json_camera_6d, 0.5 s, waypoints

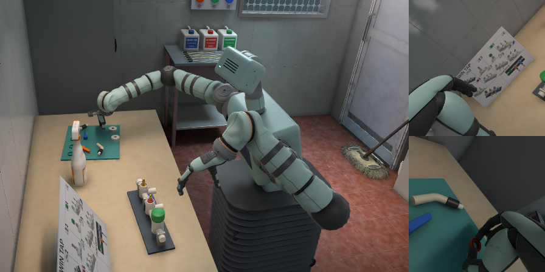R -468 -40 1874, -9 86 50, -40 -49 78, 8, tips 15 25 90, 15 53 91, 5 37 54. L -13 132 1053, -7 86 51, 96 -8 28, 81, tips 13 10 103, 18 -89 104, 3 -90 105. Base. Camera 973, 8 -86 -50
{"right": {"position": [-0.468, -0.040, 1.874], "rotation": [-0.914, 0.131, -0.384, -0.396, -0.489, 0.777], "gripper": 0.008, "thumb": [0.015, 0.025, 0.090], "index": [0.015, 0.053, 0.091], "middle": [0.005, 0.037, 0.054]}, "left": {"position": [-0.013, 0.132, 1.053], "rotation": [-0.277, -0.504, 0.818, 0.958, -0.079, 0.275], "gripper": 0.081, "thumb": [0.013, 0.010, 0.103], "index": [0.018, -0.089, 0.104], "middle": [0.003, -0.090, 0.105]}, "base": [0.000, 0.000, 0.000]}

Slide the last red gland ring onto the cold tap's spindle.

{"right": {"position": [-0.436, -0.064, 1.799], "rotation": [-0.834, 0.217, -0.508, -0.547, -0.455, 0.703], "gripper": 0.000, "thumb": [0.015, 0.027, 0.089], "index": [0.016, 0.049, 0.090], "middle": [0.005, 0.037, 0.054]}, "left": {"position": [-0.012, 0.132, 1.053], "rotation": [-0.277, -0.505, 0.818, 0.958, -0.079, 0.276], "gripper": 0.081, "thumb": [0.013, 0.010, 0.103], "index": [0.018, -0.089, 0.104], "middle": [0.003, -0.090, 0.105]}, "base": [0.000, 0.000, 0.001]}
